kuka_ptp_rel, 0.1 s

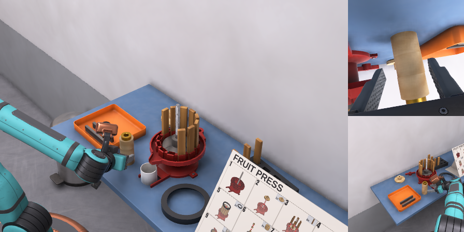R joints 38 -27 142 64 75 -111, 419 -36 67, 58 64 -50, -74 67 0, 63. Camera 114 -1301 1165, 30 75 -59, 93 -37 0

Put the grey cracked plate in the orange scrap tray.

PTP_REL {A1 -0.76, A2 -1.04, A3 -1.23, A4 1.26, A5 -4.36, A6 4.47}
GRIP(57.4)
